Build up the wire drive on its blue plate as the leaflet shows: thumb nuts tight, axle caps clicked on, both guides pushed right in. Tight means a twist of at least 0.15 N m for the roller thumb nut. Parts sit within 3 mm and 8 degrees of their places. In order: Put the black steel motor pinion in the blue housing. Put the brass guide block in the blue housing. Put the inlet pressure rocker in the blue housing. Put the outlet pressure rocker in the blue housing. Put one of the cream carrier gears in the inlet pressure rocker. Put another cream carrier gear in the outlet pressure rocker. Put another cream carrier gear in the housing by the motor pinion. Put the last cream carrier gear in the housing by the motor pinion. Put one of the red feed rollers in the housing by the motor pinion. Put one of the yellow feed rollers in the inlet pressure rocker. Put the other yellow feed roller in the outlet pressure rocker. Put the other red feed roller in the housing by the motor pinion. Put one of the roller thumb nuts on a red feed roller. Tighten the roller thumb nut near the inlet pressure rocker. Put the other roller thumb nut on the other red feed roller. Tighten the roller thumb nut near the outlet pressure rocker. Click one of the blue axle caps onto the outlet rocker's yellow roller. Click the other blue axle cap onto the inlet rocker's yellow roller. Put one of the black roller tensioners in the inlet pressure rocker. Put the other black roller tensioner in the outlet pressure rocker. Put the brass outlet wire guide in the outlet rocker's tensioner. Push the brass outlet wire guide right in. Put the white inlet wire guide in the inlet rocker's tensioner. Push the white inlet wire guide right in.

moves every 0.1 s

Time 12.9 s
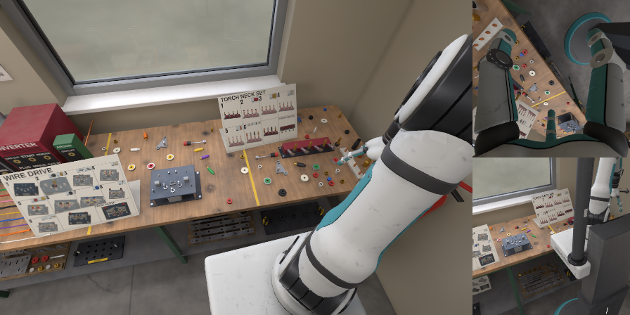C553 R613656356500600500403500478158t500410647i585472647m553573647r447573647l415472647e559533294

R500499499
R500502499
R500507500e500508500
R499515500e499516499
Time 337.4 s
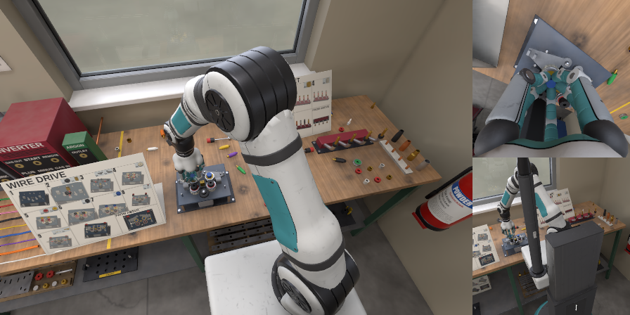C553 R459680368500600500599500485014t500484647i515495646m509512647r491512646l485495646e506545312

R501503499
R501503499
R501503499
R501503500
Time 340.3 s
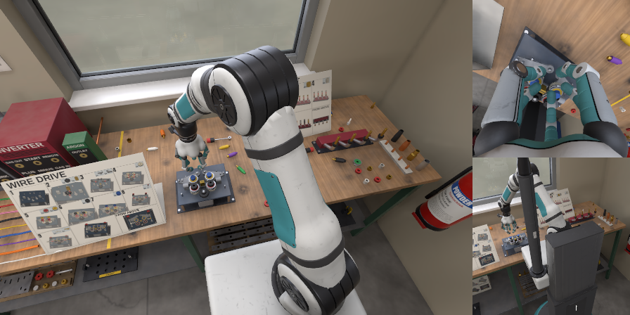C553 R461675382500600500600500490041t500471647i527491646m517523647r484523646l472491647e507546316

R509510552500493500500l494498500
R509511551500493500500
R509511550501494500500r499501500
R509512550501494500500
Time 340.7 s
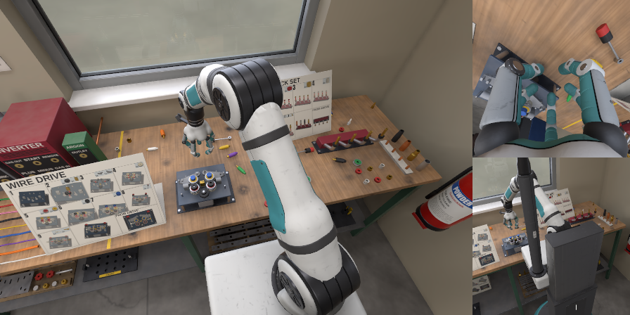C553 R465680404500600499600500500050t500467647i532489646m520527647r481527647l468490646e506558330

R509513551501494500500
R509514551501494500500
R509515549501494501500
R508517547501494501500
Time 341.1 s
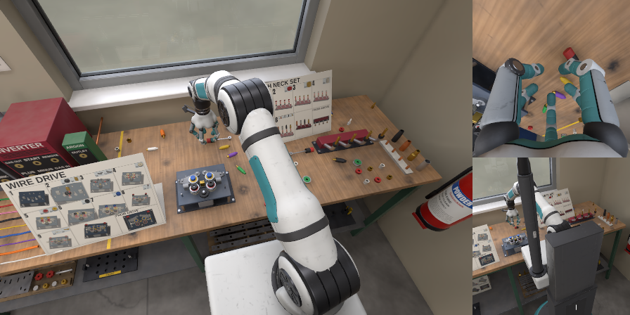C553 R469687427500600499600500510050t500467647i532489646m520527647r481527647l468490646e507576343

R507518539501494500500
R506518527501496500500
R503512514501498500500
R502505504
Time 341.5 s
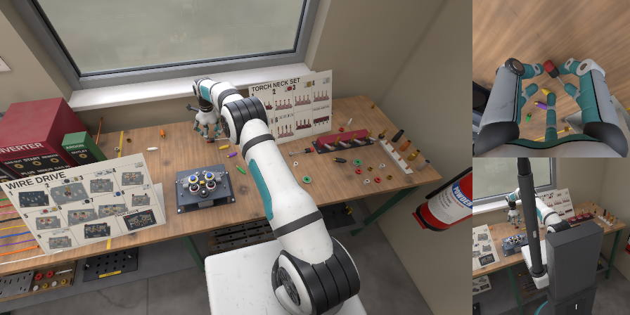C553 R470694437500600499599500515050t500467647i532489646m520527647r481527647l468490646e507593350

hold
hold
hold
R500506500
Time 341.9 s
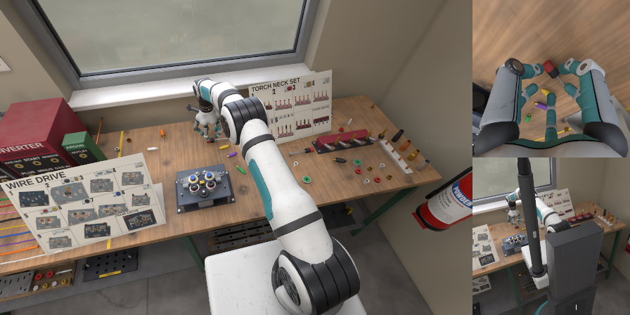C553 R470695437500600500599500515050t500467647i532489646m520527647r481527647l468490646e507593350

R500514500
R501520499
R501521499501500501500
R501518499
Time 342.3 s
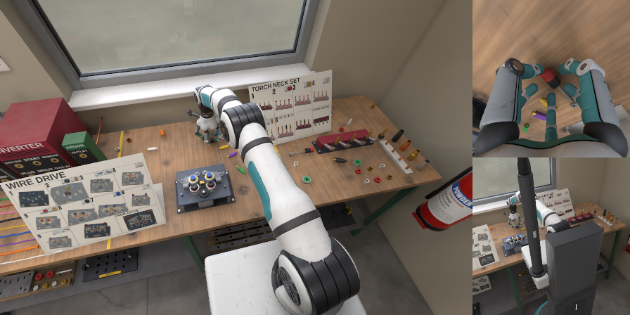C553 R470704437500600500599500515051t500467647i532489646m520527647r481527647l468490646e506598351

R501514499
R501507499
hold
hold
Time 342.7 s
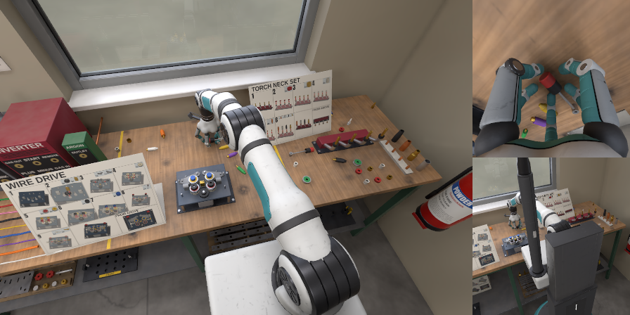C553 R470707437500600500599500515051t500467647i532489646m520527647r481527647l468490646e506601352

Rt500502500i499501500m498498500r501499500l501500500
Rt500505500i496502500m497495500r503496500l505501500
Rm497495500
Rt500505500i495501500m496495500r503496500l505502500
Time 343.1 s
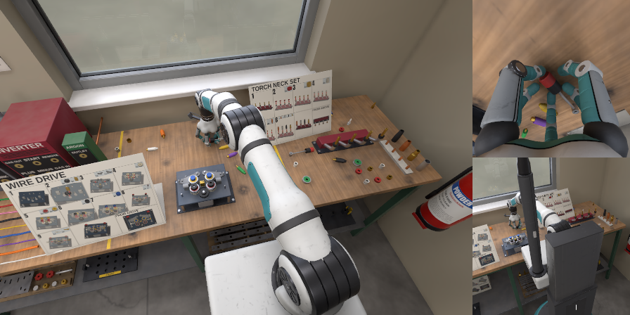C553 R470707437500600500599500515043t500471647i529491646m517523647r483524647l471490647e506600352

Rt500505500i495501500m496495500r503496500l505502500
Rt500505500i495501500m496495500r503496500l505502500
Rt500500499i495502500m499500499r500500499l505502500
Rt500499499i495502500r500500499l505502500
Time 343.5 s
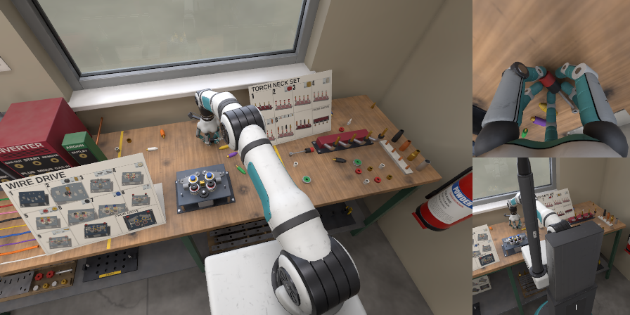C553 R470707437500600500599500515039t500472647i523492647m516522648r483523647l477493647e506600352

Ri495502500l505502500
Ri495502500l505501500
Ri495502500l505501500
Ri495502500l501500500
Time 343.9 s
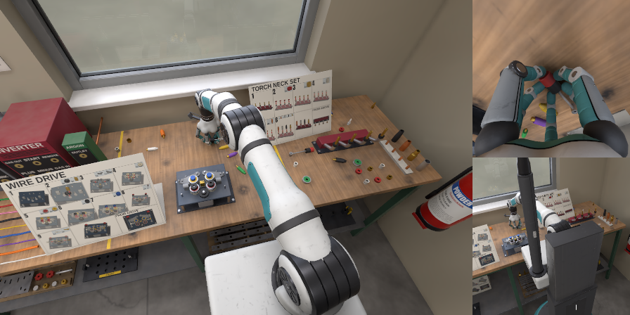C553 R470707437500600500599500515040t500472647i518494647m516522647r483523647l481494648e506600352

Ri497501500
Rt500507497i490503494m493491495r506491496l511504494
Rt500514494i481506488m488483490r512484491l521507488
Rr512484490l521506488
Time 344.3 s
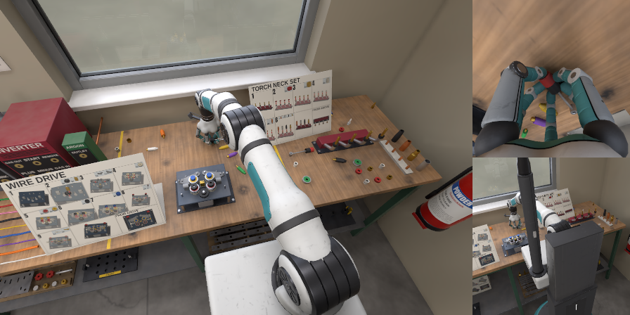C553 R470707437500600500599500515036t500474646i516496646m515520646r484522646l482495647e506600352

hold
Ri483504489m489486491
Rm489490493
Rm489494495
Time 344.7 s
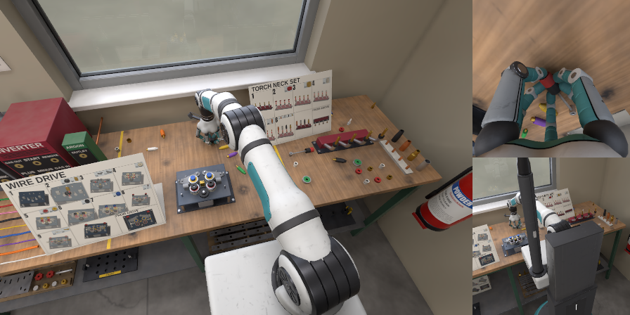C553 R470707437500600500599500515033t500475646i516496646m515515644r484522646l482495647e506600352

hold
Ri483502490m488494494r513484490
hold
Ri483501490m487495494
Rl521504487
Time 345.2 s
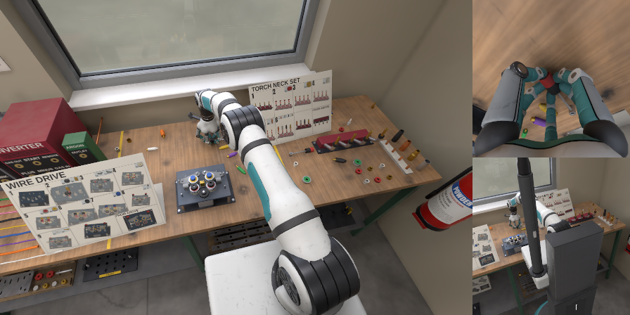C553 R470707437500600500599500515033t500475646i516496646m514516645r483522646l482495647e506600352

hold
R501498499
hold
Ri483500491m486496495
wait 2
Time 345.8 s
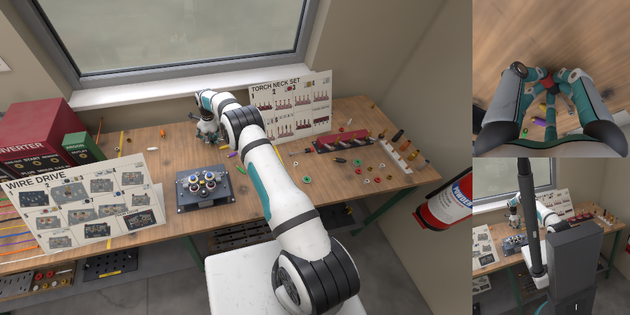C553 R470707437500600500599500515033t500475646i516496646m514516645r483521646l482494647e506600352

R501485499i483499491m486496494l522504487
R501472499500499500500
R501468498500494500500t500513494i482499490m485496494r515483489l523505486
R501472496500489500500i482498490
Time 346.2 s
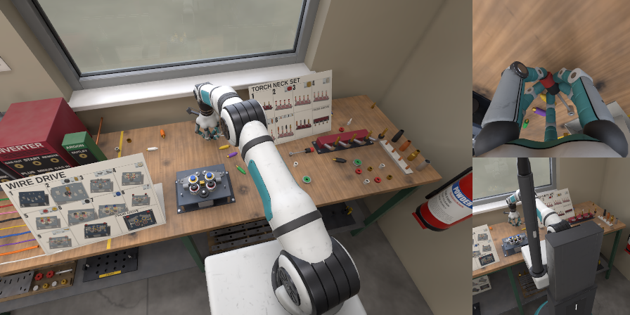C553 R470699437500600501599500517033t500475646i516496646m513516645r483521646l482494647e507594350

R499478493500481500500t500514493i479499488m484494492r517481487l526506484
R497484490500472500500t500516491i477500486m482492490r518479484l528506481
R496488487499468500500t500517491i476500486m481491490r519478484l529507480
R495490485499466500500
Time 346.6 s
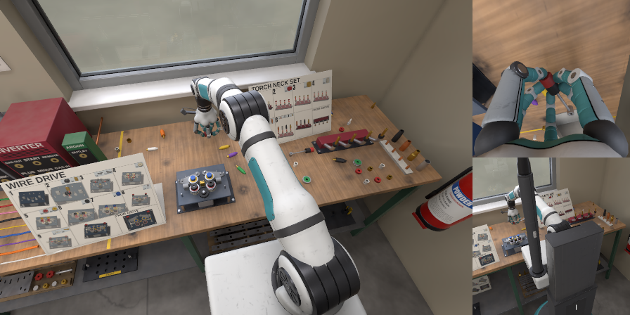C553 R468690433500600500584500554032t500475645i515496645m513516644r483521646l482494647e506586348

R495491484500465500500i477499486m482492491
R495491484500465500500
R495491484500465500500
R495492483500465501500
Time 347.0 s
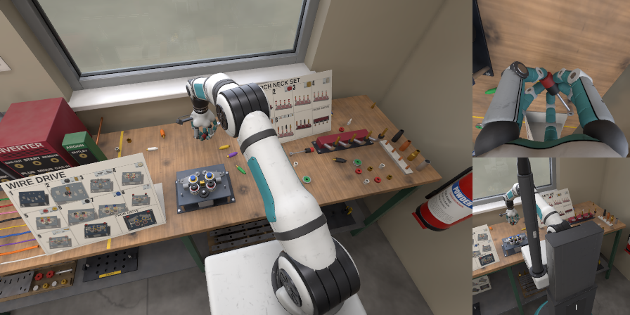C553 R466687427500600500544500590032t500475645i515496645m513516645r483521646l482494647e505579344

R495492483500465501500i477498486m482493491r520478483
R495493483500465500500
R495493484500465500500
R495493484500465500500t500517491i478497487l529507480
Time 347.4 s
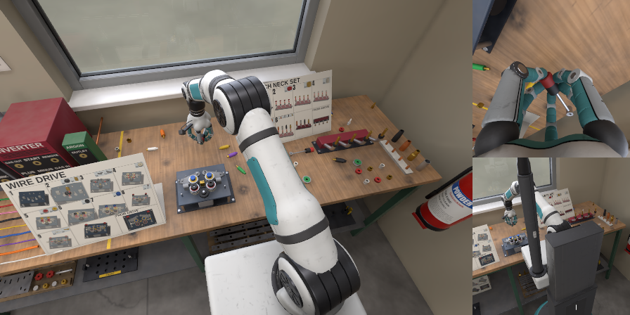C553 R463685420499600500498500600032t500475645i515496645m512516645r485521646l482494647e505572340

R495493483500465500500
R494493483500465501500m483494492r517478484
R494493483500465501500
R495494483500464500500
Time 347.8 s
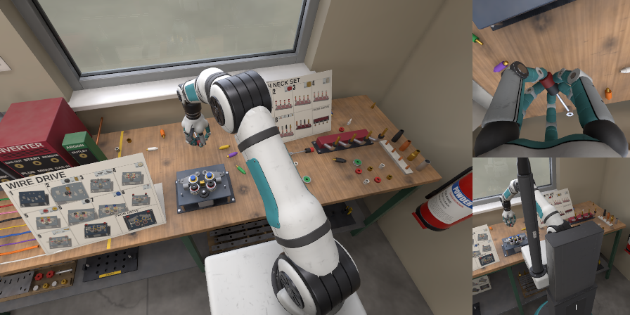C553 R460682413498600500447500585032t500475645i515496645m512516645r485521646l482494647e504567336

R495494483500464500500t500518490i478496487r517478483
R495494483500465501500
R495493483500465501500
R494493483500465500500i478495488m483495492r517477483l530507479
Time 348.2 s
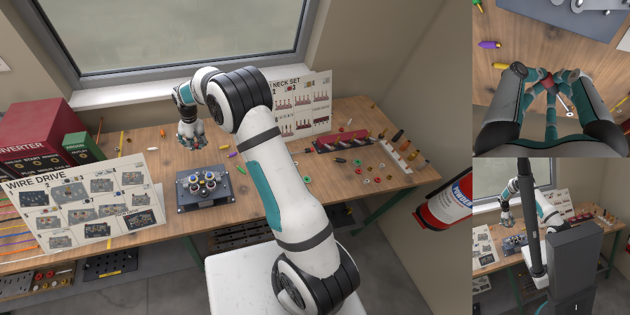C553 R457680405498600499407499538032t500475645i515496645m512516645r485521646l482494647e503563332

R494493483500465500500
R495494483500465501500
R495494483500465501500
R495494483501465501500i479494488m483496493
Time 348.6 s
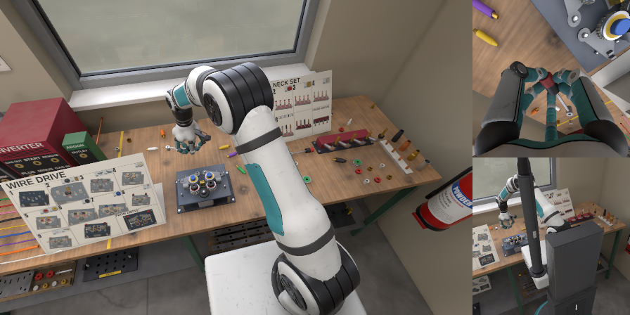C553 R454677398498600498401498485032t500475645i515496645m512516645r485521646l482494647e502559328

R495494483501465501500
R494494483500465501500
R494495482500465501500
R495495483500465501500
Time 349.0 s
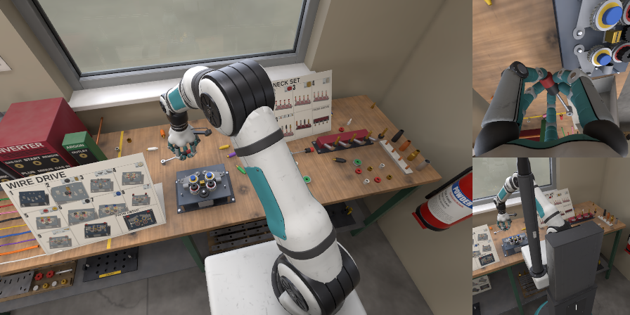C553 R451676391498600498423497436032t500475645i515496645m512517645r485521646l482494647e502555323

R495495483501465501500
R494495482501465501500
R494496482501465501500i479494489m484497494r516476483
R494498483500465501500
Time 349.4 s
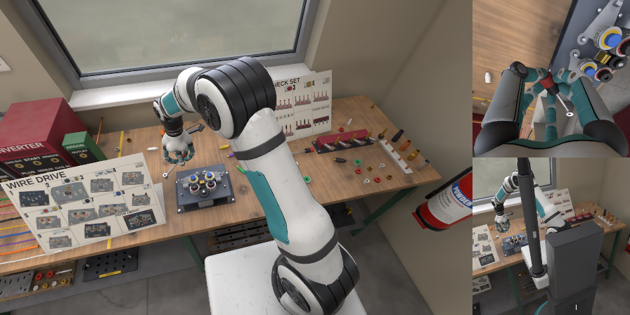C553 R448674384498600498461498408032t500475645i515496645m512517645r485521646l482494647e501552319

R495499484500465501500
R496501484501466501500
R497504487501471501500
R498506491500476501500
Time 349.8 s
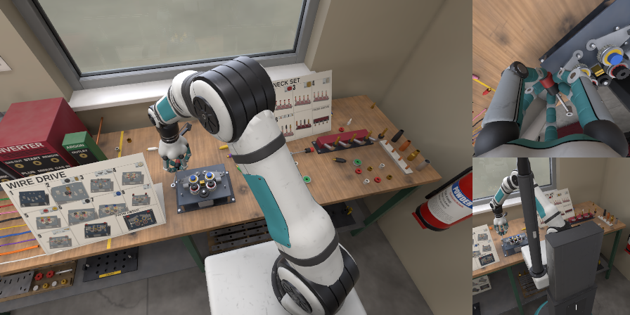C553 R445675377497600498513499401032t500475645i515496646m512517645r485521646l482494647e500551317

R499504496500486500500m485497494r516476483l530508478
R501501499500496500500
hold
hold
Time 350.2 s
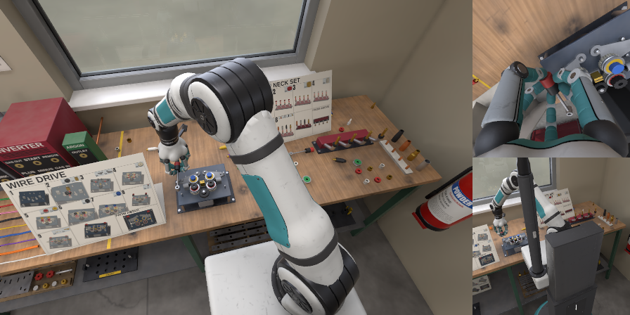C553 R445677376498600498530499404032t500475645i515496646m512517645r485521646l482494647e500551317

R501505499501497501500
R501511499502495501500
R502513499501496501500
R502511499501497501500
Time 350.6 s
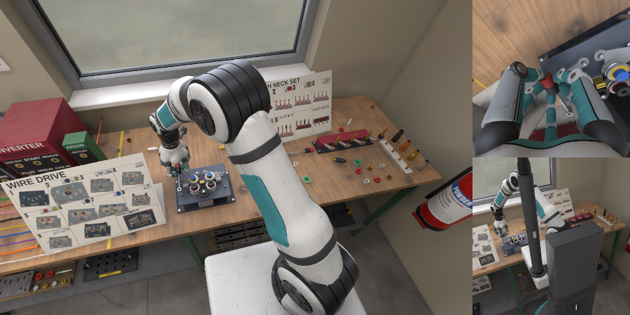C553 R445680376497600499534500406032t500475645i515496646m512517645r485521646l482494647e499553318

R501506499i480494490r515475483
hold
R501498499500500500500
hold
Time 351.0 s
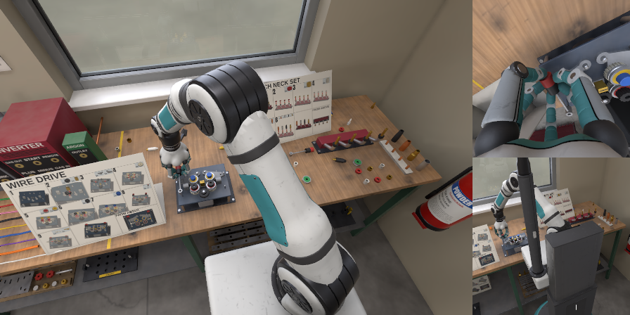C553 R445683376496600500536501407032t500475645i515496646m512517645r484521646l482494647e498553318

Rt499518490i480494489m486497495r515476483l531508477
R501500499
R501500499500499500500
R501500499
R502500500
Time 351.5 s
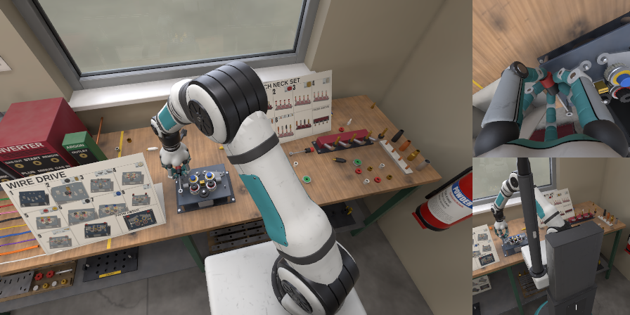C553 R445683376496600500537501407032t500475645i515496646m512517645r484521646l482494647e498553318

R502502500
R501503499
R501503499t499518490m487497495r514475482l531509477
R501503499
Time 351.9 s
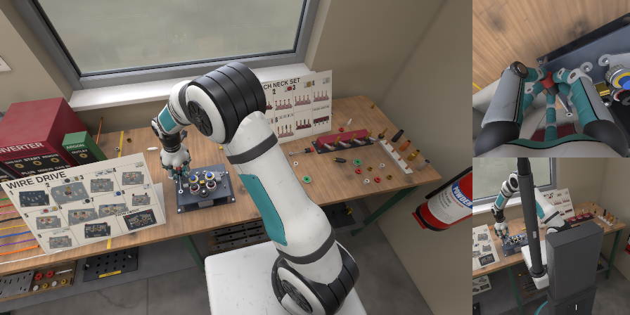C553 R445685376496600499537501407032t500475645i515496646m512517645r484521646l482494647e498554319

R501503500
R501503499t499518491i481494490r514476484
R501504499
R501504499
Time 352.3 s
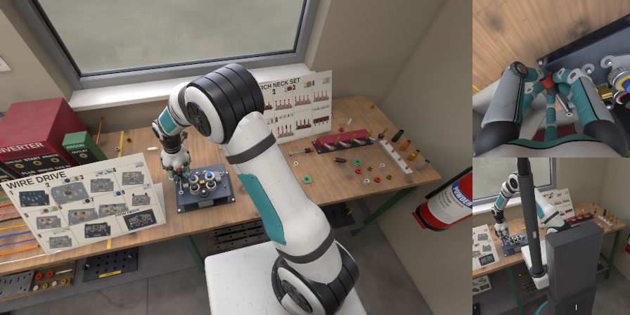C553 R445686376496600499537501407032t500475645i515496646m512517645r484521645l482494647e497555320

Rt499518490r513476484
R501499499
hold
hold
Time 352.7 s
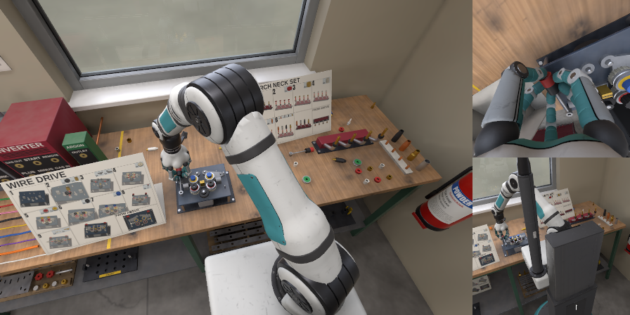C553 R444686376496600499537501407032t500475645i515496646m512517645r484521645l482494647e497555320

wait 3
Rt499509496i491500496m495498498r507487493l517505490
Rt500501500i499500500m500499500r500499500l501500500
Rt500499500i500499500m500501500r500501500l499500500
Ri500499500m500501500
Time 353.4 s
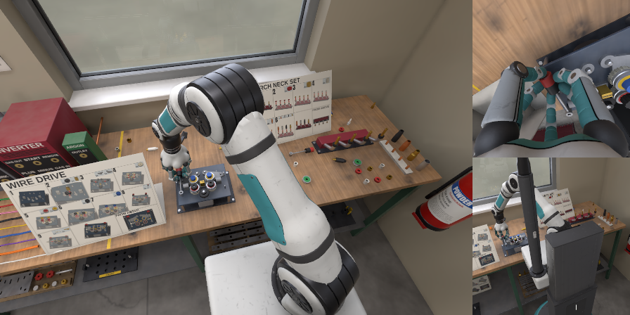C553 R444686376496600499537501407034t500473646i516497646m513517645r484522646l481493647e497555320

Rt500500499i501499499m500502499r500500499l500500499
Rt500499499m500502500r499501500
Rt500495499i505497499m502506500r497504500l496499499
Rt500493500i510495500m505509501r495506501l491497499
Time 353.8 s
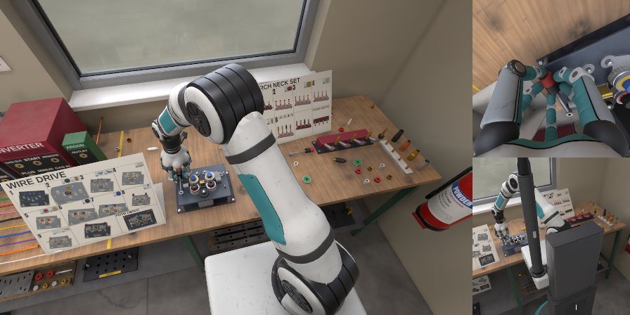C553 R445687376496600499537501407037t500472645i518496646m514518645r484523645l479493647e497555320

Rt500495501i513495501r494508502l489497500
Rt500498501i510496501m503504501r497504501l493498500
Rt500501501i505498501r500500501
Rt500502500m501501501r502498500l499500500
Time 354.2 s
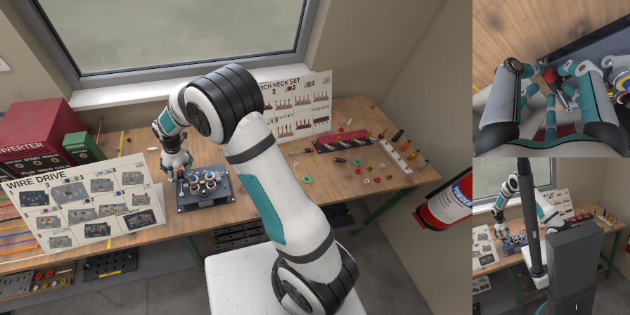C553 R445687376496600499537501407051t500466646i530490646m518525646r479529647l470490646e497555320

Rt500502500r502497500
Rr502498500
Rm501501501
hold
Rm502501501
R502499500
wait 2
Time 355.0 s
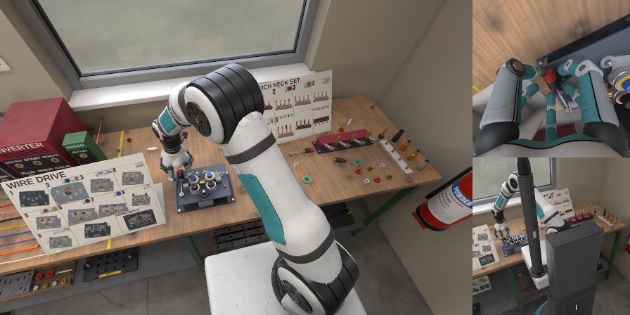C553 R445686376497600499537501407048t500468646i530490647m519526647r481526647l470490646e497555320

R502500499
Rm501501500
R501498499i498501500m499498500r501498500l501500501
R501487499t500504501i495502500m497495500r503496500l504501501
R504476501500501500500t500504500r503496500l505501500
R520476506500506500500t500505500i495501500m497496500r503496500l506502500
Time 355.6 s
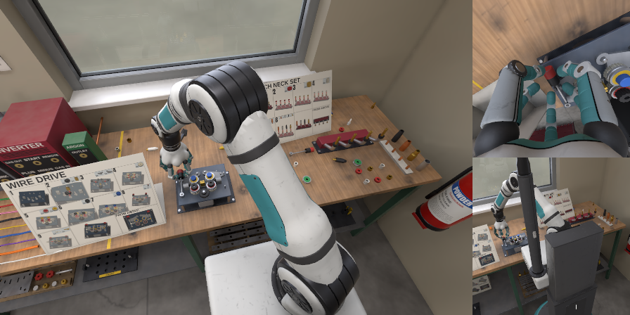C553 R445681376497600499536501407041t500471647i527492647m517522647r483523647l472491647e499553318

R537484511500511500500t500503499i496501498m497496498r503497498l505501498
R546492515499514500500t500508496i488504494m492490494r507490494l512504494
R548498516499515499500t500502500i499500500m499500500r501499500l501500500
R549502515500514499500t500503499i495502498m497496498r503496498l505502498
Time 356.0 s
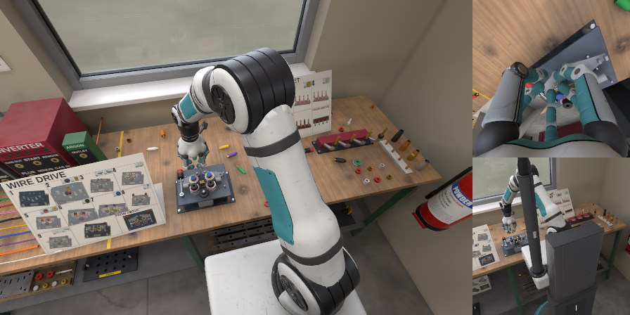C553 R461678381497600499520500402026t500477644i519494644m512516644r488517644l481494644e508548319

R549503515500514499500t500507497i490503495m494491495r506492495l510504495
R549504515500515499500t500498501i502499501m502502501r498502501l498499501
R549504516500515499500i507498504m505506504r496506504l493498504
R550504516500514499500
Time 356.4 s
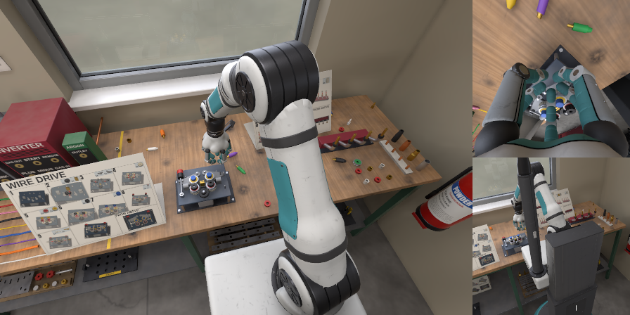C553 R485680389497600499494499400026t500477645i519494644m512516645r488517644l481494645e517547322

R550504515500514499500m503504502
R549505515500514500500
R549504515500515500500
R549504516500515499500
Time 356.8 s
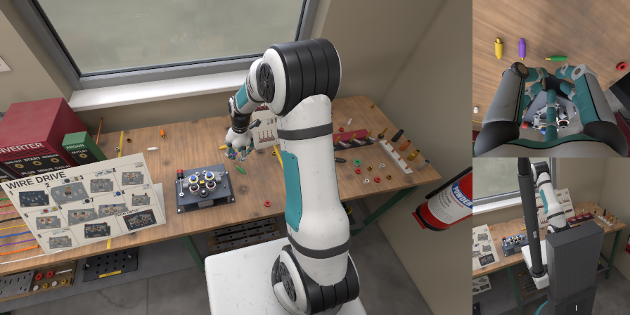C553 R506682396497600499472499404034t500475646i523493647m515520647r486520647l477493647e526548326

R549504515500514499500
R549505515500514499500
R549504516500514499500
R549504515500514499500
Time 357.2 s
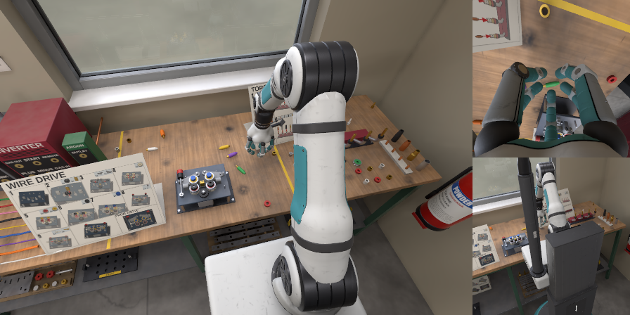C553 R525684402498600499454498411034t500475646i523493647m515520647r486520647l477493647e535551331

R549504515501515499500
R549505515501515499500
R549505515500514499500
R548505515500514499500
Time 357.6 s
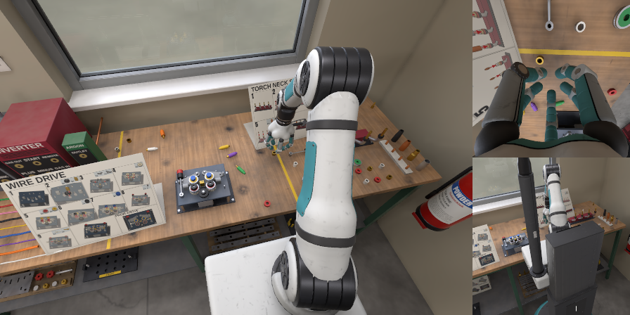C553 R549687410499600500434499425034t500475646i523493647m515520647r486520647l477493647e544555335

R548506516500515499500
R547508515500514499500
R543510513501513499500
R532512509501511499500
